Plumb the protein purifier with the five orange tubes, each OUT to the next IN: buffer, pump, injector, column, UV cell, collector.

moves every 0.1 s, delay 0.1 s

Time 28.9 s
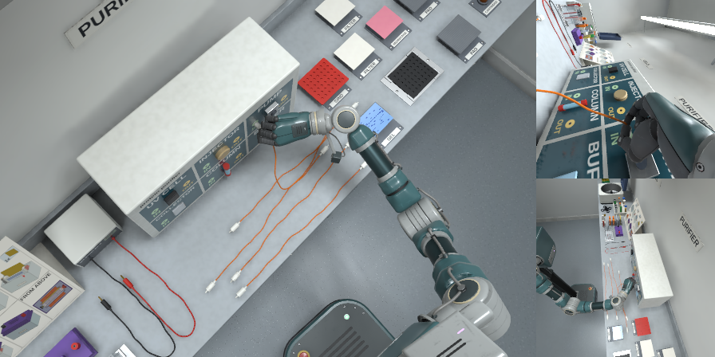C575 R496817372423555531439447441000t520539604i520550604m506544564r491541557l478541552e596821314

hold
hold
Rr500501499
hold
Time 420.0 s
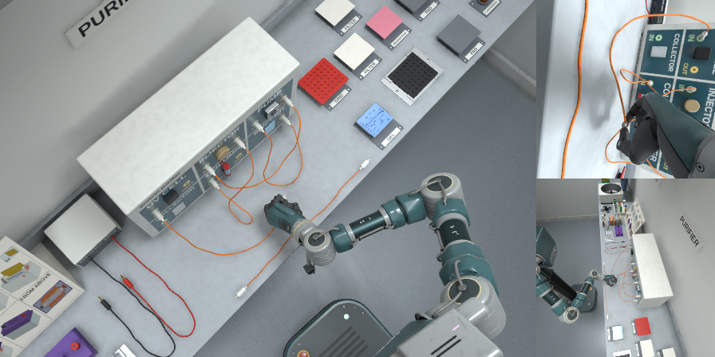C575 R512852335503563578400505500003t518533606i518558608m506545563r490542556l478541551e611802329

R497475500502471492500t501516491i503484490
R494478503502471492500t501518489i504481488
R488482510502471491500t502521487i505479486
R480486520502472492500t503523485i505478483
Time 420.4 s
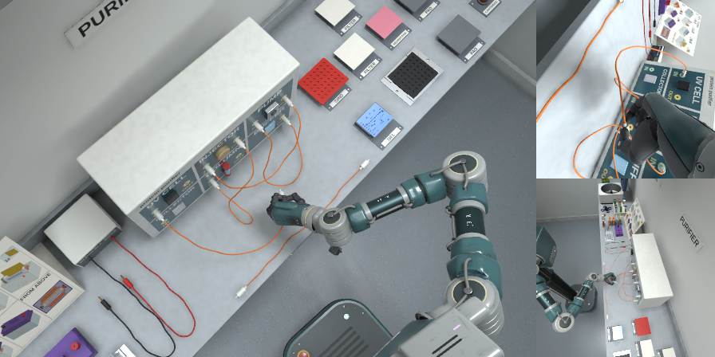C575 R509842336477561576411518459003t517533606i519557609m506545563r490543556l478541551e616786336

R470495531501475493500t503525482i505476480
R463505540501480494500i506476480
R462514540501489497500e456475510
R468520534500496499500e459489504
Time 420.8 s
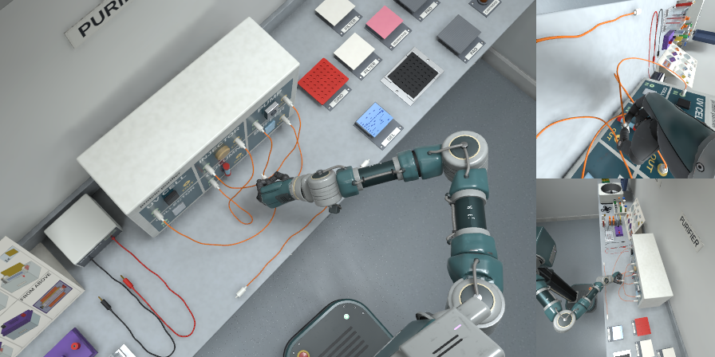C575 R497841347461562567430527434002t517534607i519557609m506545563r490543556l478541551e608775341

R478519523500499500500t504526482i506474480e469498500
R487515515
R494509506
Rt503524484i505476482m500501499r500501499l500501499
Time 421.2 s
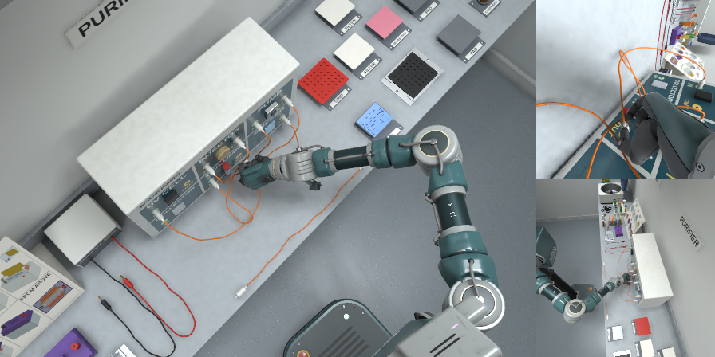C575 R486849360459562566433528432002t517534607i518558609m506545563r490543556l478541551e593773342

Rt502520488i504480486m500501498r500501498
Rt502515491i503484490l500501499
Rt502514492i503485491
Rm500500501r499500500
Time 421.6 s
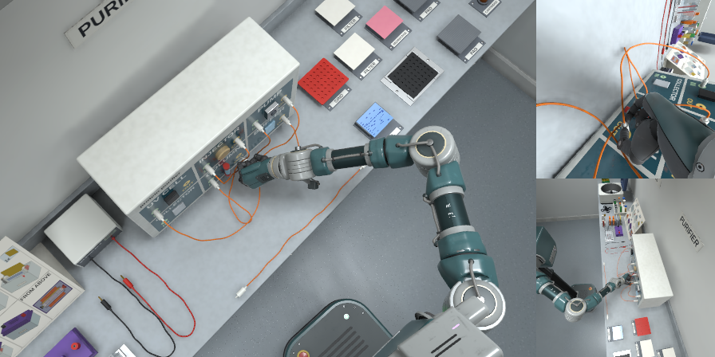C575 R486850360459563566432528432003t517534607i519557609m506546561r490543555l478542550e593773341

hold
hold
hold
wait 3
R498500497498498498500
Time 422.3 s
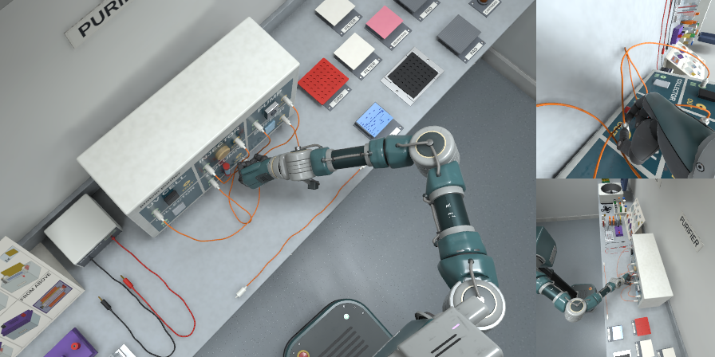C575 R486850360459563566432528432003t517533607i518557609m506546562r489543555l478543550e593773341

R497500500497497497500
R496498503498498498500t502516491i504484490r500500501l501499501e483482501
R497499502499499498500t501515492i503485491e489493500
R498499500499499499500e496498499
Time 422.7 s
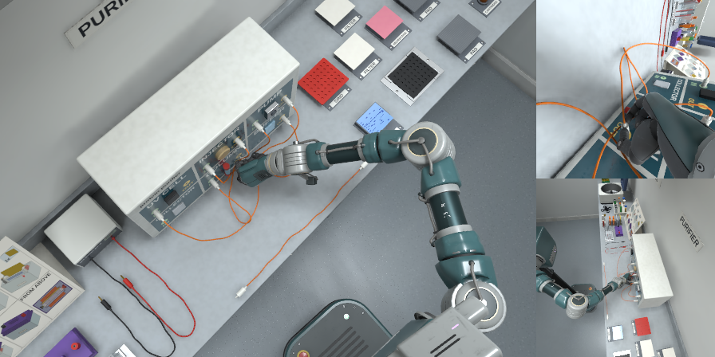C575 R484850361459566562436527428003t517533607i518557609m506546562r490543556l478542551e587766342

R498499499e499502499
R498500500e500505499
hold
R498499499t503517491i503483489
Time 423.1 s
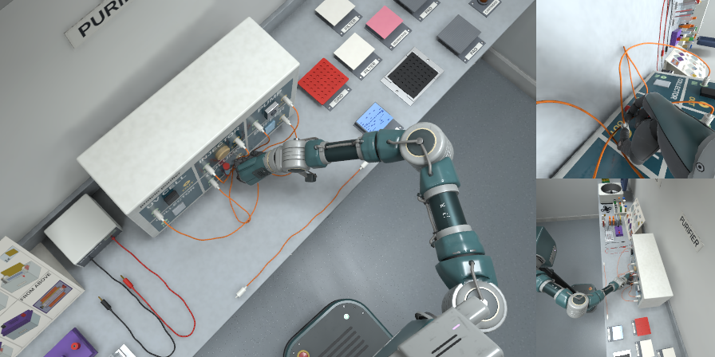C575 R484850362458567562436527428003t517534607i519557609m506546562r490543556l478542551e586767342

Rt503520489i503481487
Rt503522486i504479484
Rt503524484i505477482
Rt504527482i506475480
